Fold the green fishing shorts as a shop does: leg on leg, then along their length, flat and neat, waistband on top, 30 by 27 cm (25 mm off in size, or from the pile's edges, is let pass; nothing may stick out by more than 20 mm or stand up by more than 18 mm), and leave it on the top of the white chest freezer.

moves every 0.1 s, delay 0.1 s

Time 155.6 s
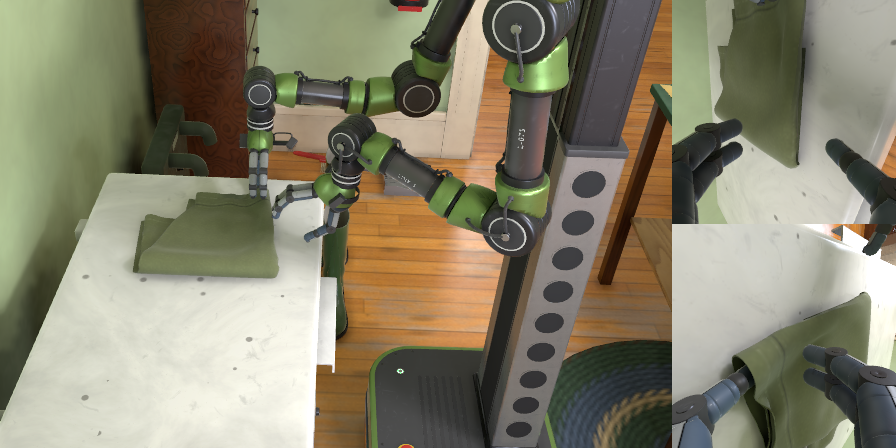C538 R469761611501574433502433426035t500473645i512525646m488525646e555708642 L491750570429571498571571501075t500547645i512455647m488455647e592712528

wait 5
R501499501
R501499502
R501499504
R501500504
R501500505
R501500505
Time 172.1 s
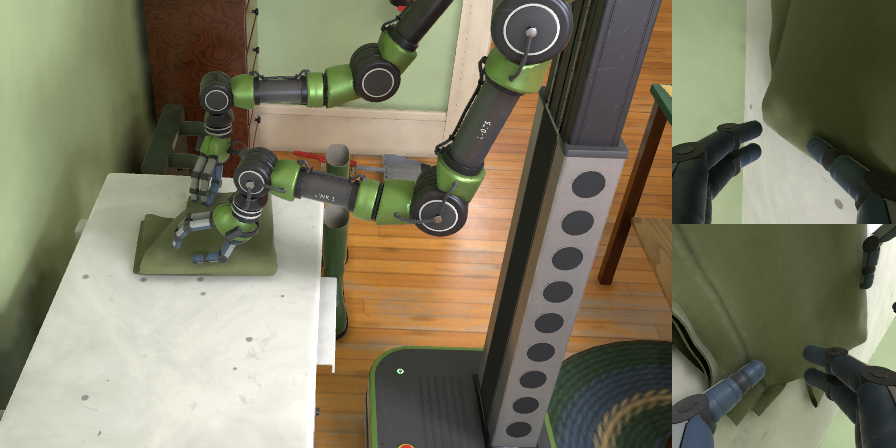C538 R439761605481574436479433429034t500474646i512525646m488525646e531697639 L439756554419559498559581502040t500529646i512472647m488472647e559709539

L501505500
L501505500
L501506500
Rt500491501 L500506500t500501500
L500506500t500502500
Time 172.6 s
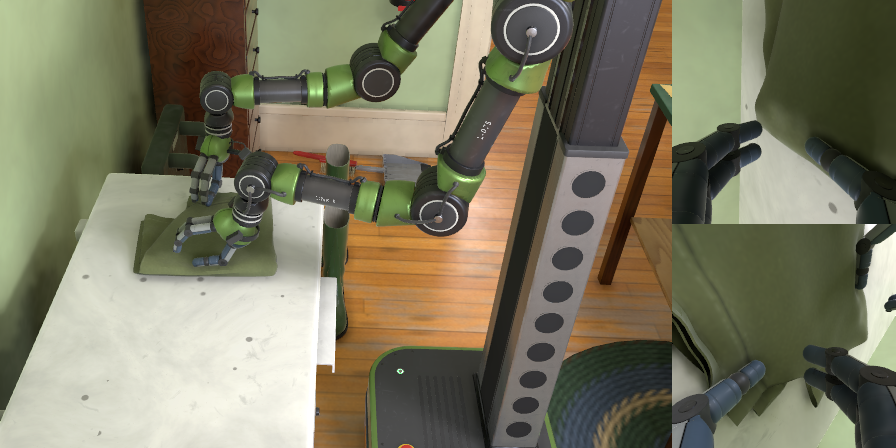C538 R439761605481574436479433429034t500474646i512525646m488525646e531697639 L439759554419559498559581502038t500527645i512472647m488472647e559709539

L500506501
L501506500t500504500
Lt500505501
Lt500506501
L500503500t500508502
hold
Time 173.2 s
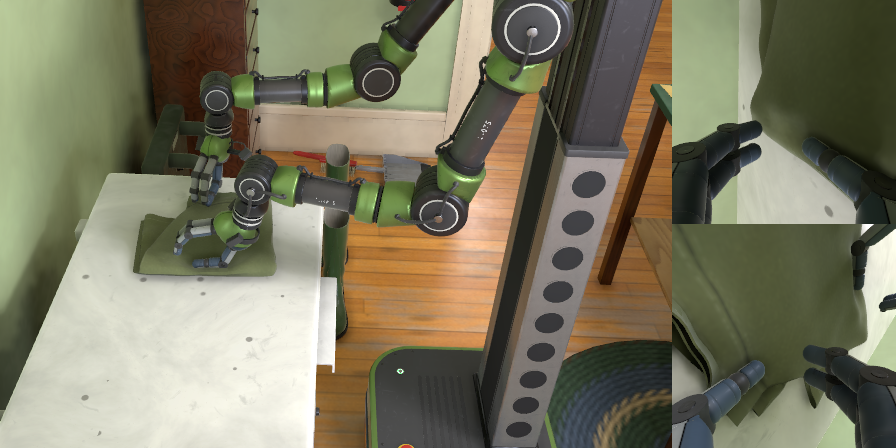C538 R439761605481574436479433429035t500474646i512525646m488525646e531697639 L439760554419559499559581502036t500525644i512472647m488472647e559709539

Lt500509502
R500500500 L501499500t500509502
L501499500
Lt500509502
Rt500493501 Lt500508501
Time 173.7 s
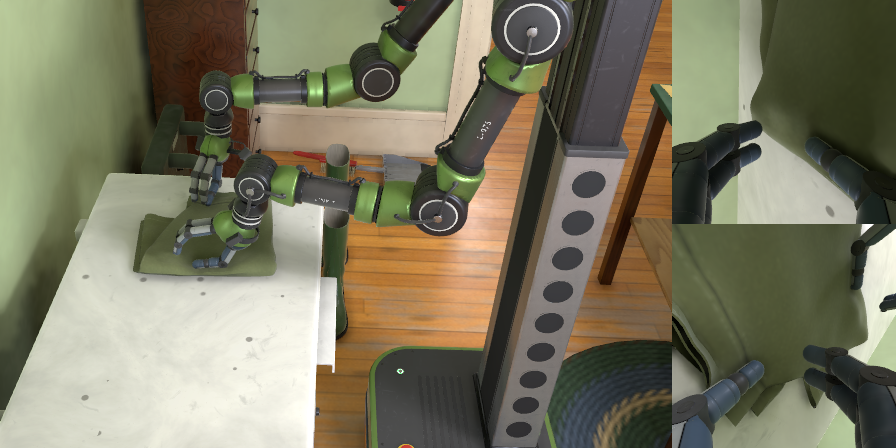C538 R439761605481574436479433429036t500473646i512525646m488525646e531697639 L439760554419559499559581502039t500528646i512472647m488472647e558709539

hold
hold
Rt500494501 L503495500
L506489500
Rt500495501 L513486500
L519488500t500504500
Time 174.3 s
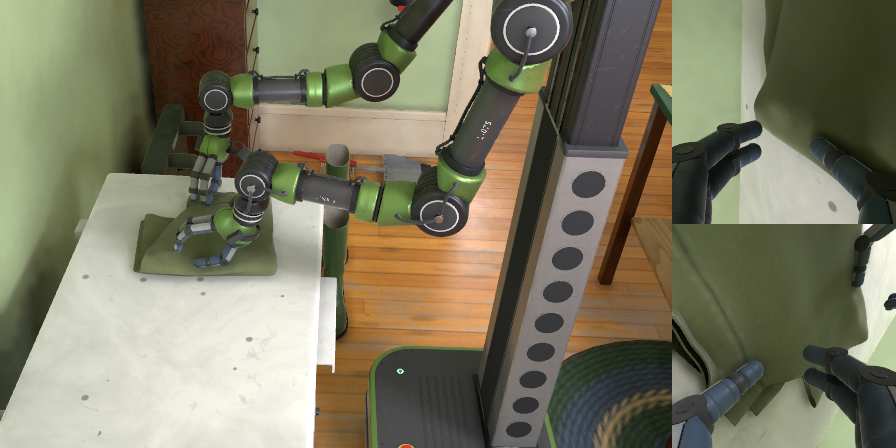C538 R439761605481574436479433429036t500472646i512525646m488525646e531697639 L440757554419559498559581502044t500533646i512472647m488472647e559709539

L526492500t500501500
R502501500t500495501 L530496500t500496499
Rt500496501 L529500500t500494499
L525502500
L516502500
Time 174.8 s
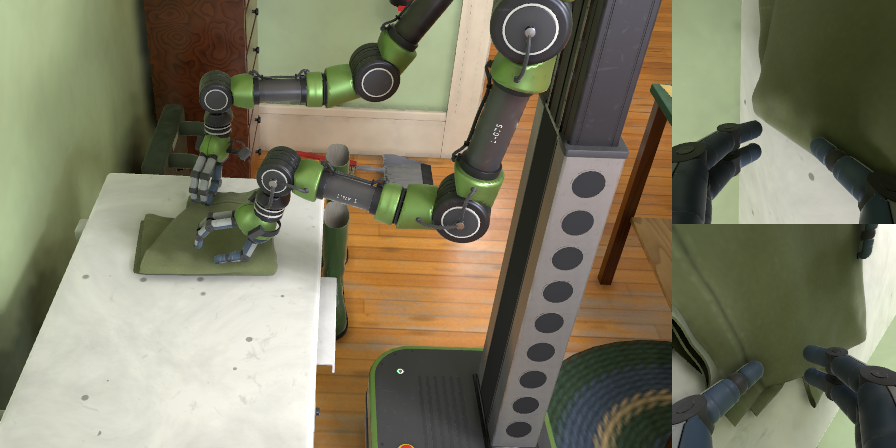C538 R439761605481574436479433429036t500472646i512525646m488525646e531697639 L451755554419559498559581502042t500531646i512472647m488472647e569711537

hold
Rt500497500 Lt500499500
hold
hold
R502496500t500497501 L501502501
R502490500 L501505501
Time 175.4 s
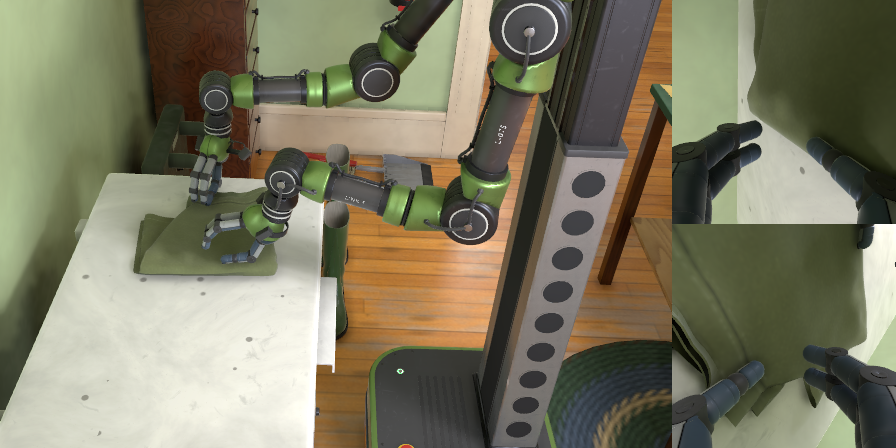C538 R439761605481574436479433429035t500473645i512525646m488525646e531697639 L453756554419559498559581502040t500529645i512472647m488472647e572712536

R501486500 L501507501499500501500
R501485500 L501507500
R501486500t500502499 L502507500
R501487500t500503499 L502507500
R501489500 L501507501
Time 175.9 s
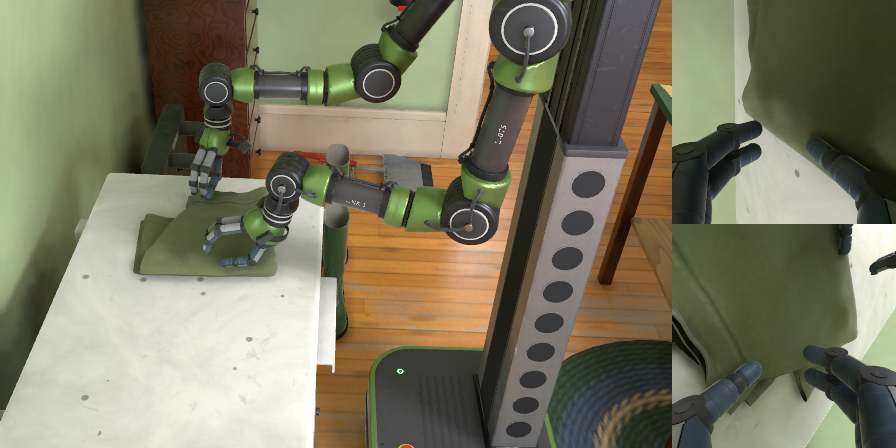C538 R439756605481574436479433429037t500471646i512525646m488525646e532698639 L453759555419558498558581501039t500528645i512472647m488472647e573712536

R501490500499499500500 L501507501
R504492500498496501500t500501500 L501506501t500502501
R508493500496494501500 Lt500504501
R514494499496493501500
R520495499495493501500 Lt500507501
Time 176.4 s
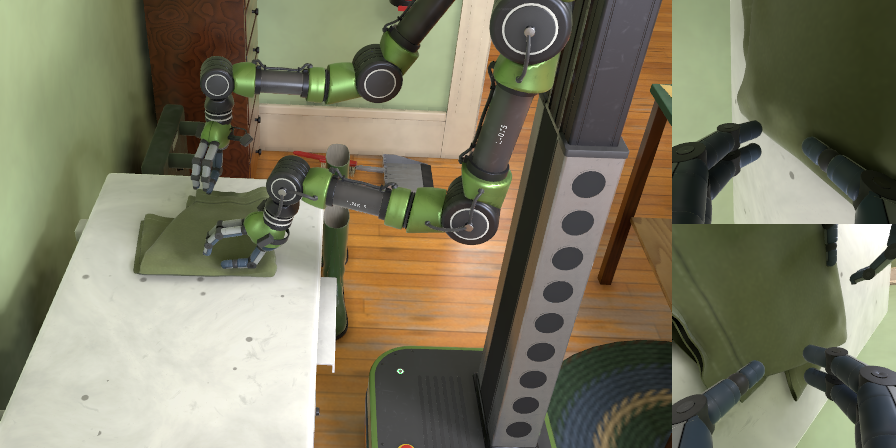C538 R441752605484572433483431430035t500474645i512525646m488525646e532698639 L454760555419559498559581501036t500525645i512472647m488472647e573712536

R525495498495493501500
R528496498495492501500 L500501500t500508501
R530496498495492501500 L501497500t500509502
R531496498496492501500 L501493500
R530497498495492501500 L501490500t500509502
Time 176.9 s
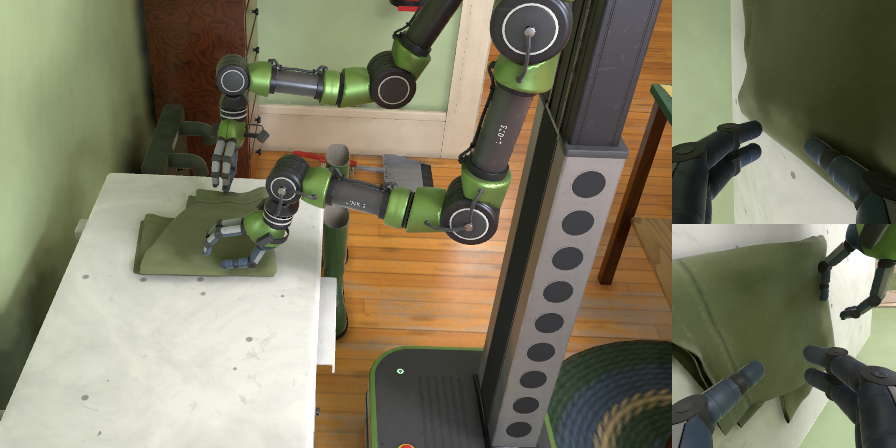C538 R452750605491567427491426433035t500474645i512525646m488525646e540703641 L454760555419559498559581501038t500528645i512472647m488472647e573712536

R529497498495493501500 L502488500t500507501
R526499498496493501500 L502488500t500505500
R524499498496494500500 L502488500t500502500
R522500498497494500500 L502490500t500499499
R521502498497495500500 L503492500t500495499
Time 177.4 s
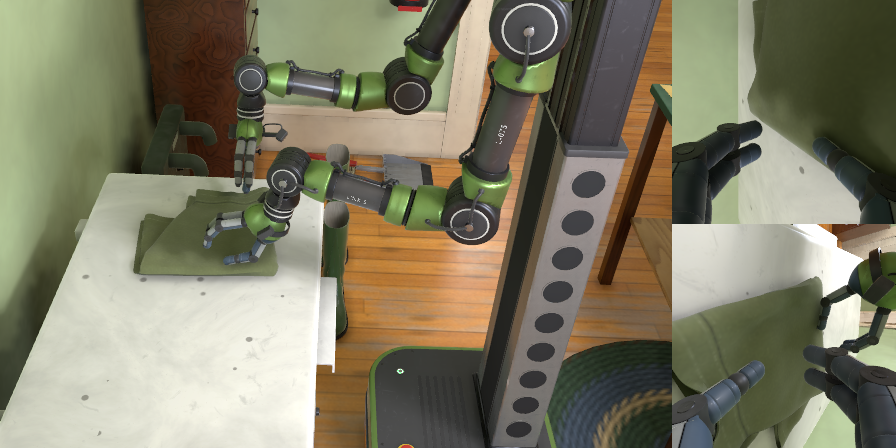C538 R463750604498563422498422437035t500474645i512525646m488525646e550707642 L454755555419559498559581501046t500535646i512472647m488472647e573712536

R519503499497495500500 L505494500t500495499
R519505499497495500500 L509496500
R516505499498495500500 L515497500t500498500
R513505499498495500500 L522497500
R508505499 L526498501
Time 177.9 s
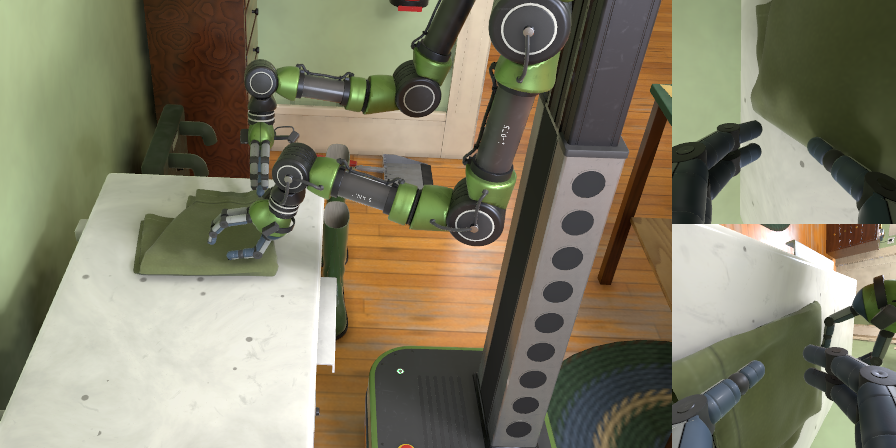C538 R471752604504560420503420440035t500474645i512525646m488525646e555709643 L457753555419558498558581501040t500530645i512472647m488472647e575712536

R504506500499498500500 L526498501
R502507500499499500500 L522499501
R501507500 L516500500
R501507500 L509501500
R501508500 L506503500
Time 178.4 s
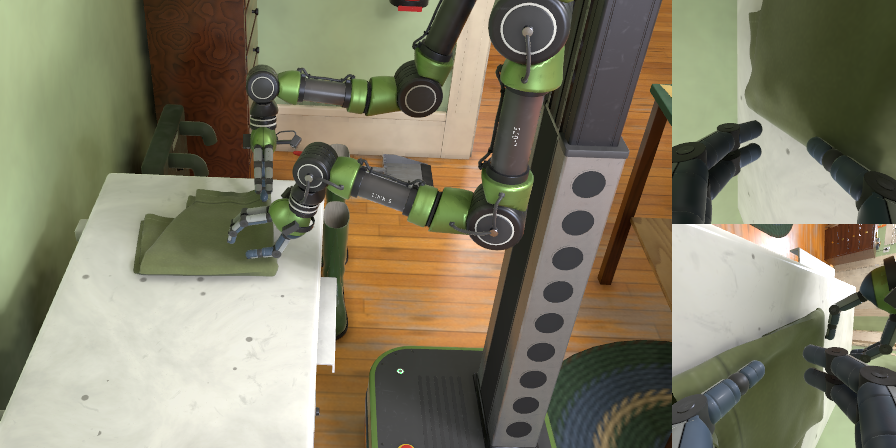C538 R472754604506558419504419442035t500474645i512525646m488525646e556709643 L466753556419558498558581501040t500529646i512472647m488472647e584712534

R501509500 L503506500
R501510500 L502508500
R501510500 L502511500
R501511500 L502513500
R501511500 L502515500
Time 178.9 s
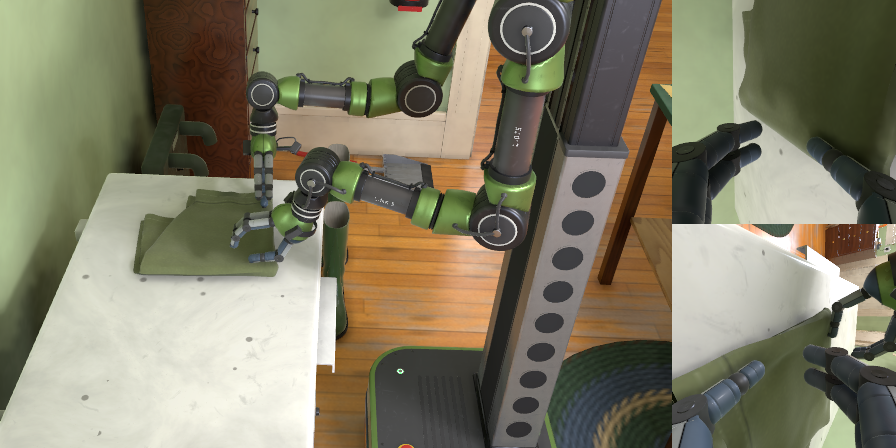C538 R472759604506558419504419442035t500474645i512525646m488525646e556709643 L467756556419558498558581501040t500529646i512472647m488472647e585712533

R501511500 L502515500
R501508500 L502511500
hold
Rt500497501
Rt500495501 Lt500505501
